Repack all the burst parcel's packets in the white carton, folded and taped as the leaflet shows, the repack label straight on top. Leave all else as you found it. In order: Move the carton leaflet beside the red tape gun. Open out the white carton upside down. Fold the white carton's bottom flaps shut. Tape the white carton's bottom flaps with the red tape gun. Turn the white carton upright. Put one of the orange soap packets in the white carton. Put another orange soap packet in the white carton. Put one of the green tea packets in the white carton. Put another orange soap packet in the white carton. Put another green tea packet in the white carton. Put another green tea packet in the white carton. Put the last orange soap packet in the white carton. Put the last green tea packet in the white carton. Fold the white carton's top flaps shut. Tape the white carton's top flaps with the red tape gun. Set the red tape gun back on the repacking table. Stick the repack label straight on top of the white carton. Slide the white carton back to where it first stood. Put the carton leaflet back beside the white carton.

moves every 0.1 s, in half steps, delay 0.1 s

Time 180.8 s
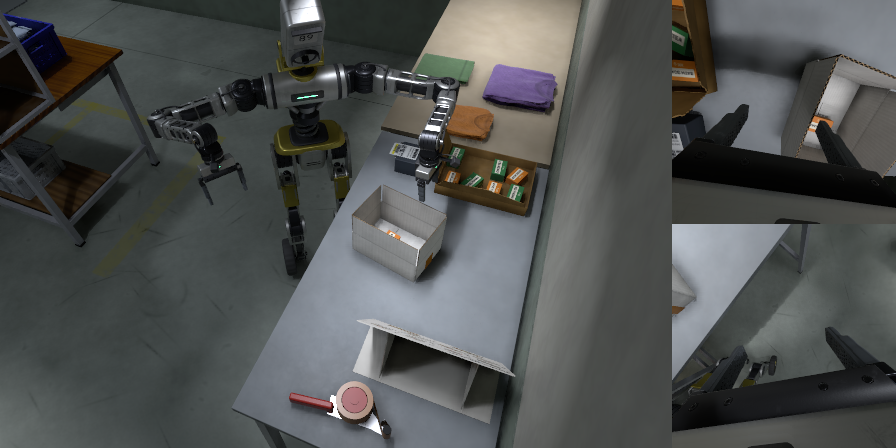C551 R402778509517594471414500449110e341750571 L573798530510599494447500415094e589747599

L622506575496490491500
L621508574496492491503
L620514575496494491500
L619524573496494491500
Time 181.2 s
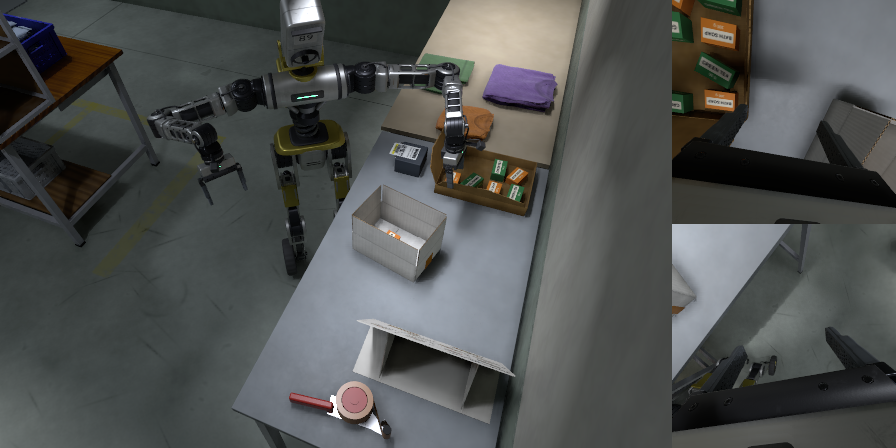C551 R402778509517594470414500449110e341750571 L600800546516598491453500412097e593747621

L613540571496494493500
L607556567497494495500
L599572560
L591584557
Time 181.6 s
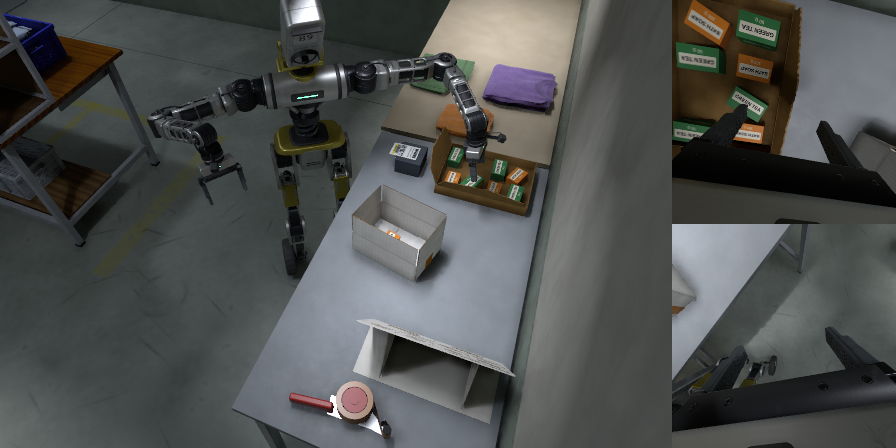C551 R402778509517594470414500449110e341750571 L626812563521597489456500410097e592746636

L586590556
L579586550
L548554530499500498500
L515520508
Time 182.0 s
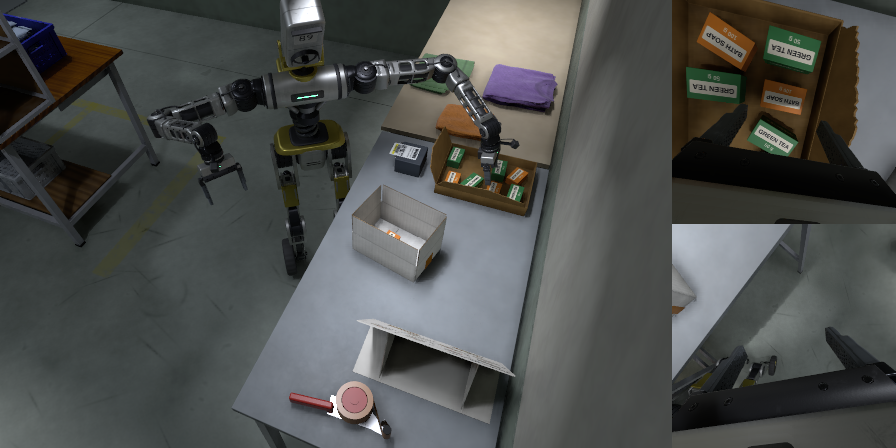C551 R402778509517594470414500449110e341750571 L641828573521597490456500410097e592747634

L499502498
hold
hold
hold
L498500496
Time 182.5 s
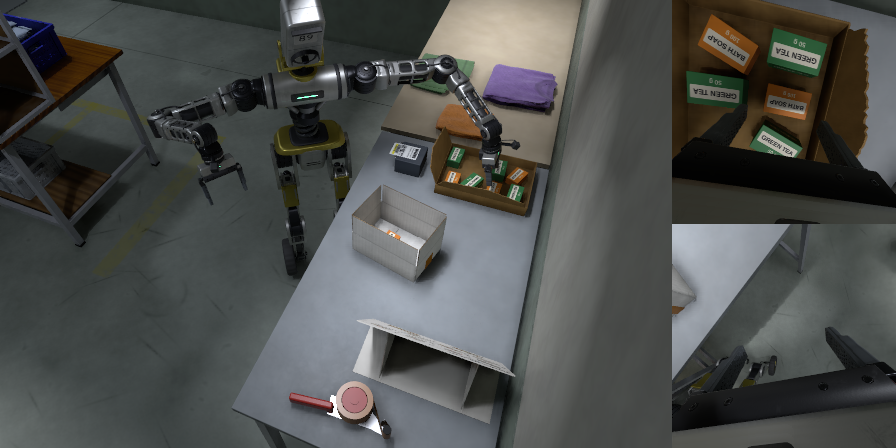C551 R402778509517594470414500449110e341750571 L642829573522597489456500410097e592747633

hold
L499500498
hold
hold
L506530495
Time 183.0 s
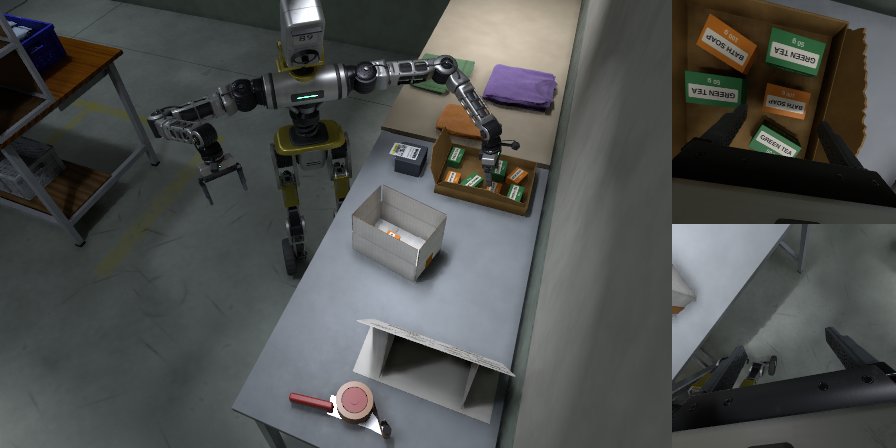C551 R402778509517594470414500449110e341750571 L642829573522597489456500410097e592747633

L513558491
L515566490
L513556494
L511548495e499518462
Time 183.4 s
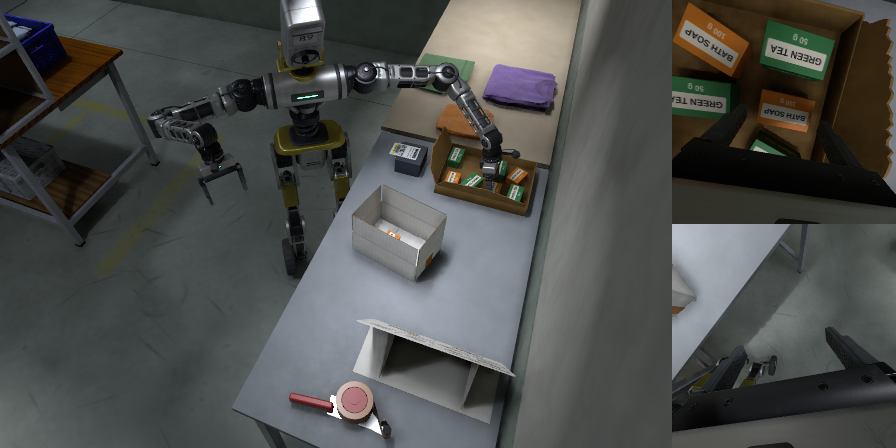C551 R402778509517594470414500449110e341750571 L645842571521597489456500410097e592752625

L510542497500500500495
L507528496
L503516501502500499482
hold
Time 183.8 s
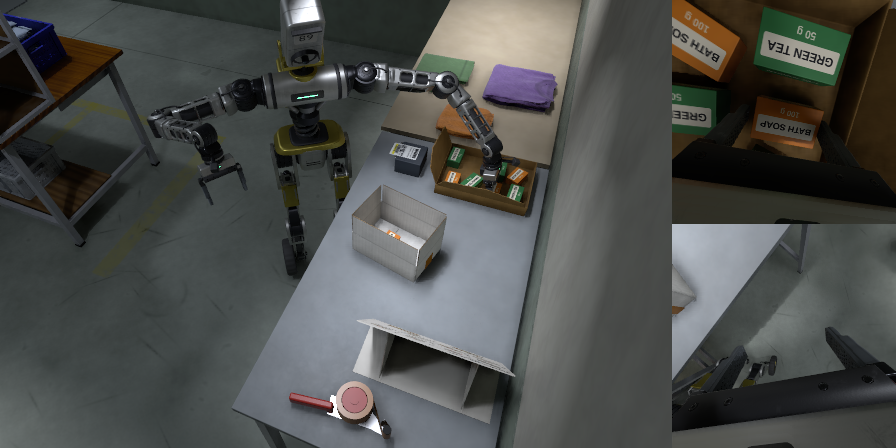C551 R402778509517594470414500449110e341750571 L646848570521597489456500410081e592755620

hold
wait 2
L500502500500500500490
hold
hold
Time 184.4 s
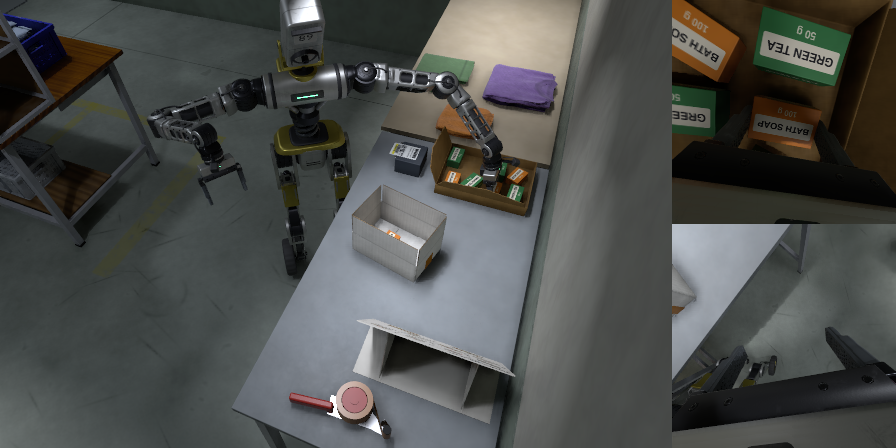C551 R402778509517594470414500449110e341750571 L646848570521597489456500410081e592755620

L500456500
L496408497
L482382487500502500500
L465384475
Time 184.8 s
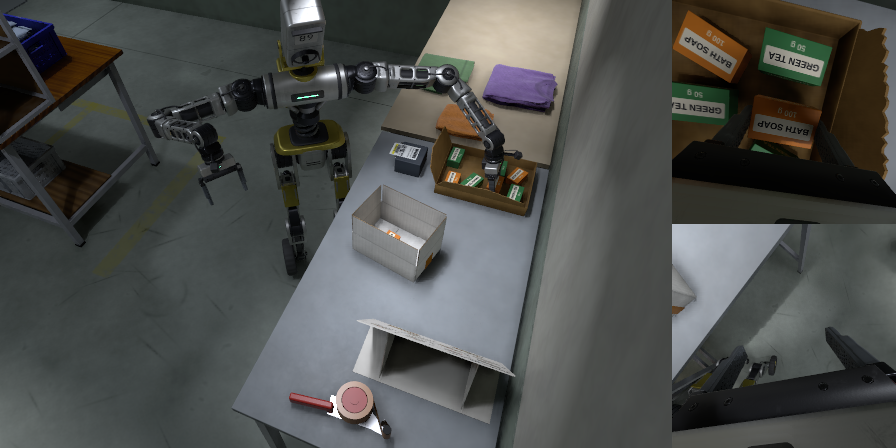C551 R402778509517594470414500449110e341750571 L645835570522597489456500410081e592751624

L454386465500504500500
L446388460500504500500
L439394454500504500500
L429404448500504500500
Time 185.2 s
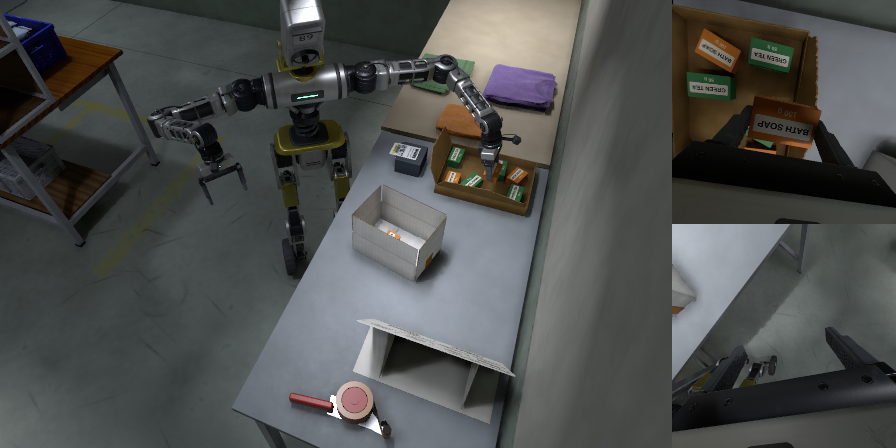C551 R402778509517594470414500450110e341750571 L633808561522597489453500412081e592746632

L418422438501506502500
L407440430501506502500
L400462425500506500500
L397482424500506500500
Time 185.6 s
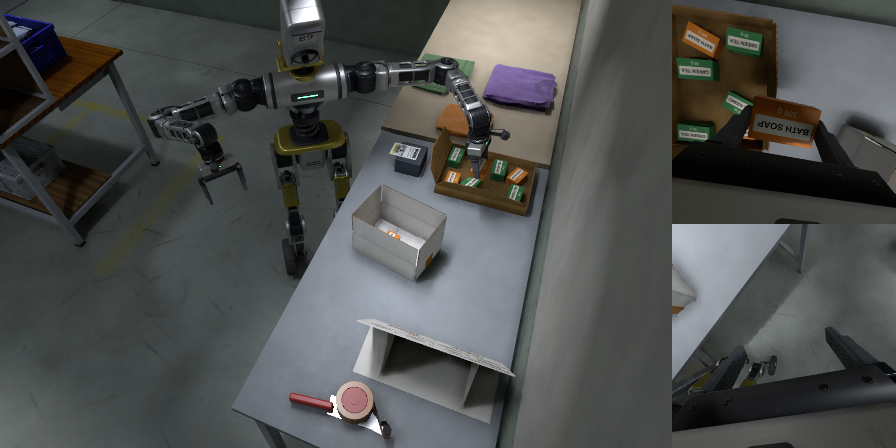C551 R402778509517594470414500449110e341750571 L617796549521597488450500413081e593746628

Re499500498 L395496423e497496430
L395502423498504501500
L394502421498506501500
L395504423500506500500
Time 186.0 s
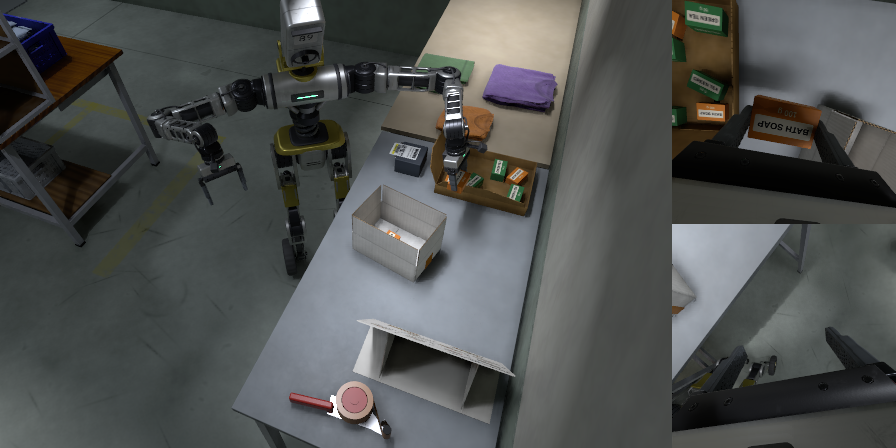C551 R402778509517594471414500449110e341750571 L594795532521597487447500415081e592746613

L395504423500506500500
L395504423500506500500e466498405
L395504423500506500500e457496405
L395502423498506501500e449498407
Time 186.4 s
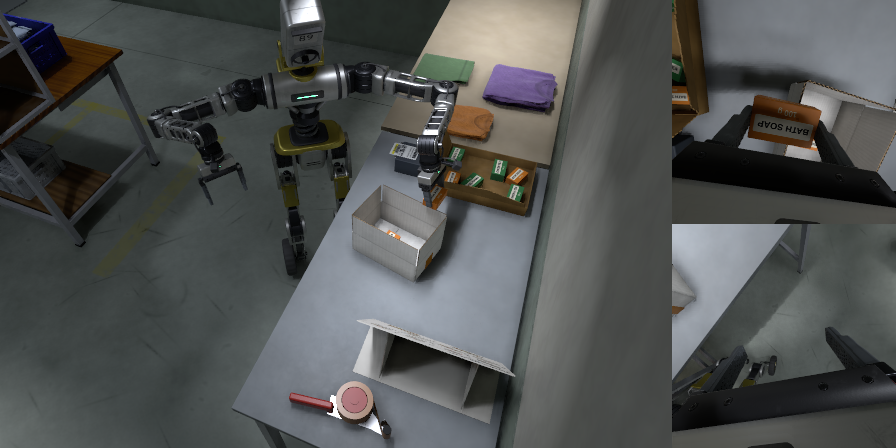C551 R402778509517594470414500450110e341750571 L569796513520597487443501418081e584746587

L395504423
L402502428498504501500
L438502457500504500500
L479500486
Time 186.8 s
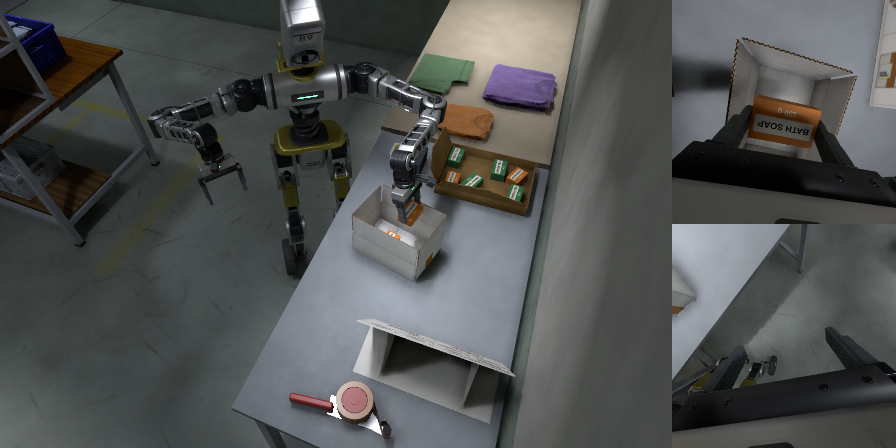C551 R401778509517594470414500450110e341750571 L550797499519597486441500419081e574746573

hold
hold
hold
hold
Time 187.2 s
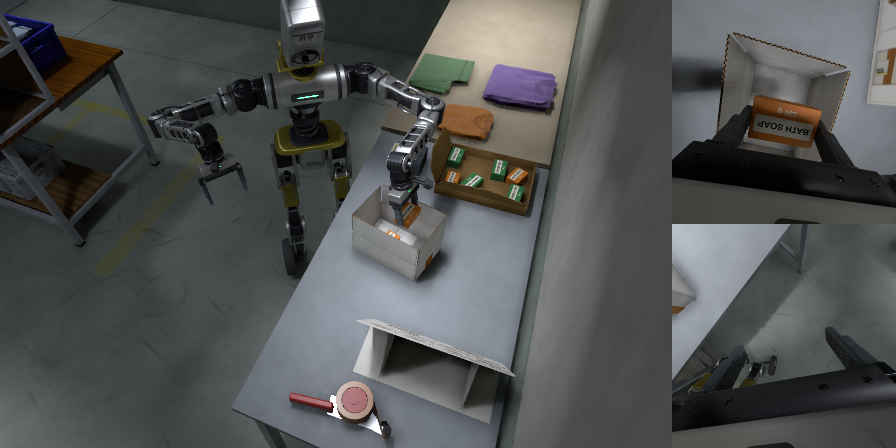C551 R402778509517594470414500449110e341750571 L549797499520597486441500420081e572747571

hold
L503498501
hold
L501498502
hold
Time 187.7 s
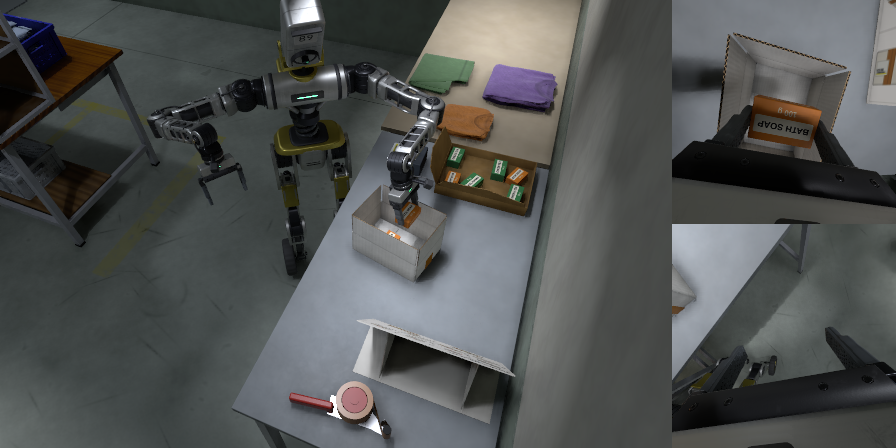C551 R402778509517594470414500449110e341750571 L549797499520597486441500420081e572747571

hold
L500552500
L500606500
L500632500e493552499
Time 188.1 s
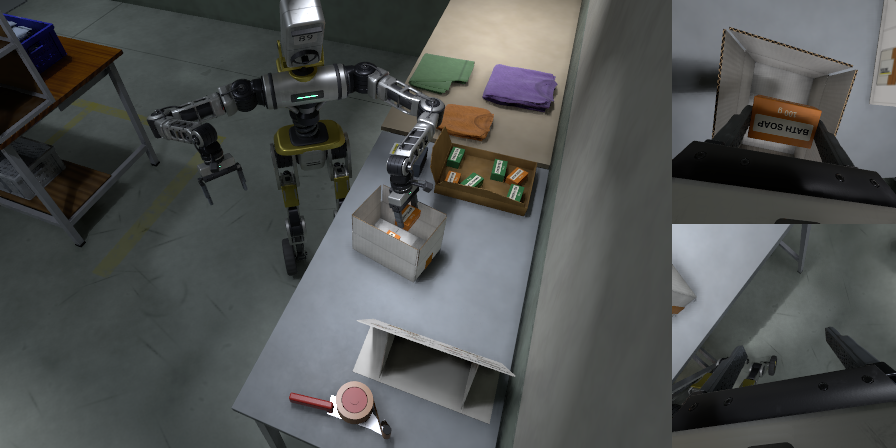C551 R402778509517594470414500449110e341750571 L550808499520597486441501420081e572752571

L499628498e487550497
L498628501e486550498
L498626501
L500606500
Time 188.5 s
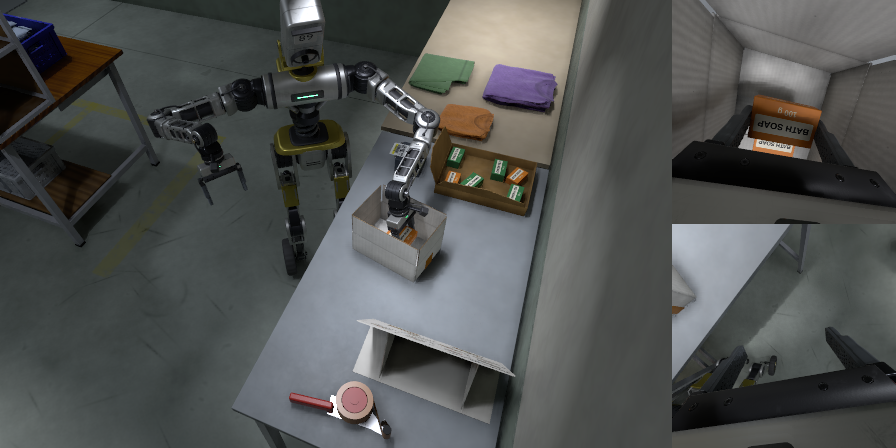C551 R402778509517594471414500449110e341750571 L550835499520597486441501420081e568763570

L498580501
L500546500
L500518500498500501510
L500504500
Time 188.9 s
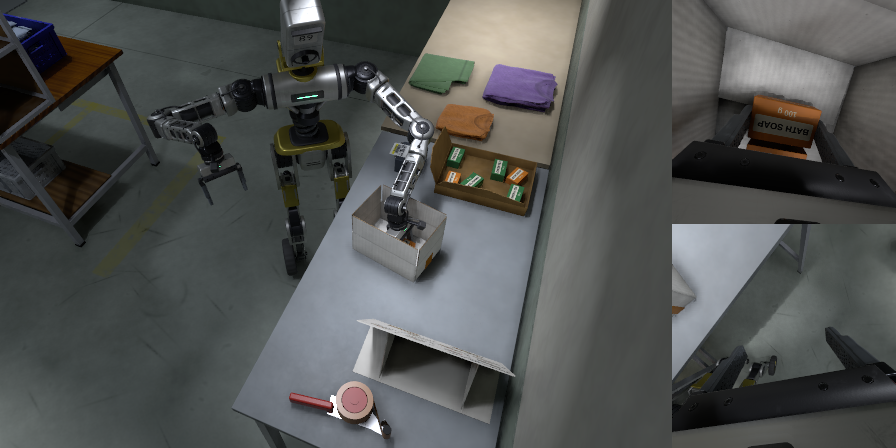C551 R402778509517594470414500449110e341750571 L549847499520597486441500420081e565768569

L500500500500500500500
L500500500
hold
hold
L500456500
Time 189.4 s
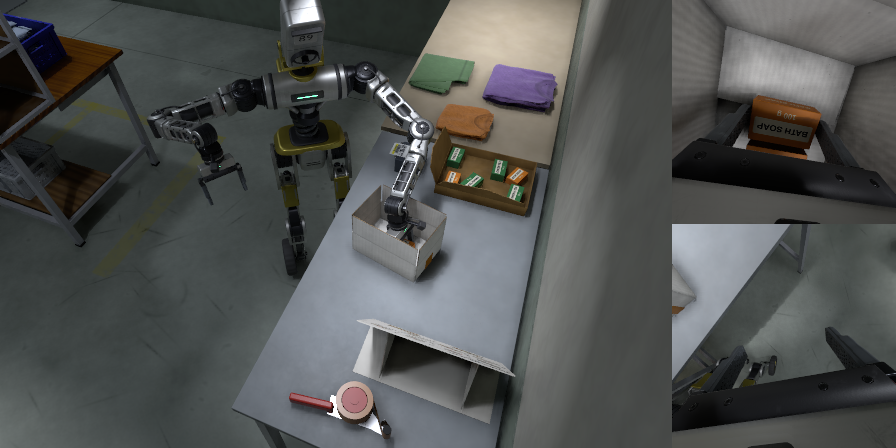C551 R402778509517594470414500449110e341750571 L549847499519597486441500420091e565769569

L500412500
L502382499e528440506
L501374502
L500366500
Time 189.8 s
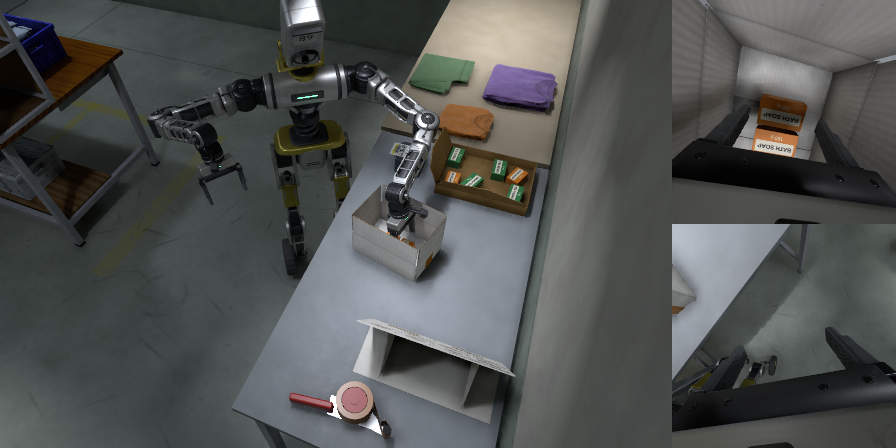C551 R402778509517594470414500449110e341750571 L550828499519597485441499420091e569761571

L502368504
L519382520502498499500
L542406539502496499503e537454538
L570450564500492500500
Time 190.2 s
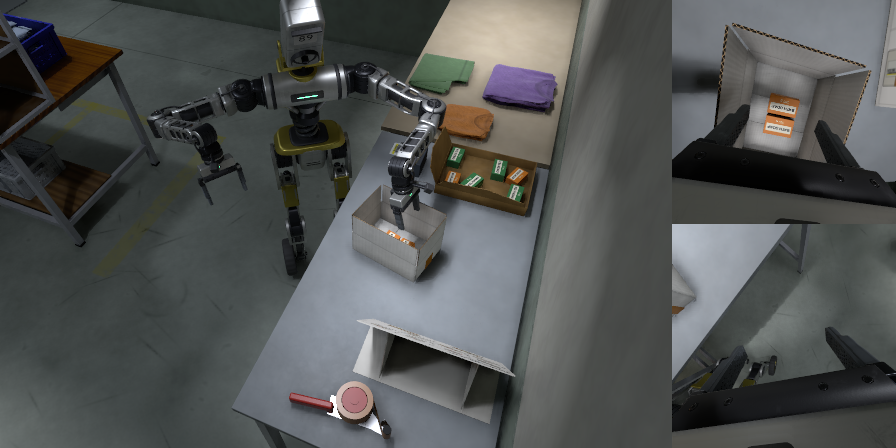C551 R401778509517594471414500449110e341750571 L552801502520597486441500419091e573750573

L588488583500490500504
L598504594501490502500
L598506594503490501500
L598506594502490499500
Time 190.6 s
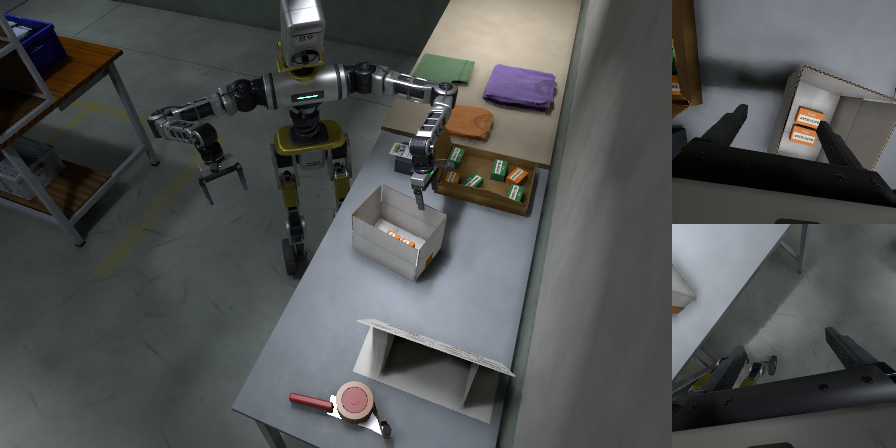C551 R402778509517594471414500449110e341750571 L571798520520597487447499415097e586747591

L598506594500490500504
L598506594500490500500
L598506594502490499500
L597504592502490499500
